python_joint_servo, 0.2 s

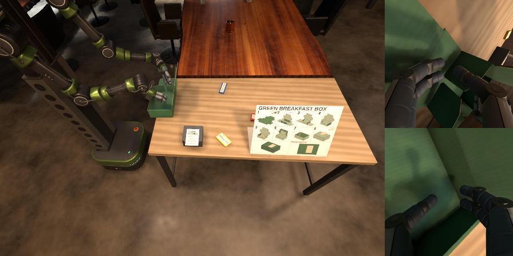R joints -16 12 87 19 -97 27, 595 -37 888, 58 16 -80, 80 -31 51, 34, tips 0 -27 146, 12 25 147, -12 25 147. L joints 19 12 59 94 -73 76, 602 186 841, 39 -63 -67, 47 -49 74, 13, tips 0 16 145, 12 -15 147, -12 -15 147. Torso joints 707. Base. Camera 938 -889 1817, -11 56 -82, 99 8 -7
right.servo_j([-0.278, 0.206, 1.517, 0.339, -1.691, 0.478])
right.gripper.move(0.034)
right.move_thumb(0.000, -0.027, 0.146)
right.move_index(0.012, 0.025, 0.147)
right.move_middle(-0.012, 0.025, 0.147)
left.servo_j([0.338, 0.206, 1.022, 1.638, -1.270, 1.325])
left.gripper.move(0.013)
left.move_thumb(0.000, 0.016, 0.145)
left.move_index(0.012, -0.015, 0.147)
left.move_middle(-0.012, -0.015, 0.147)
torso.move(0.707)
base.move(0.000, 0.000, 0.000)

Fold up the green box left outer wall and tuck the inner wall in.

right.servo_j([-0.259, 0.225, 1.463, 0.471, -1.653, 0.626])
right.move_thumb(0.000, -0.026, 0.146)
left.gripper.move(0.014)
left.move_index(0.012, -0.014, 0.146)
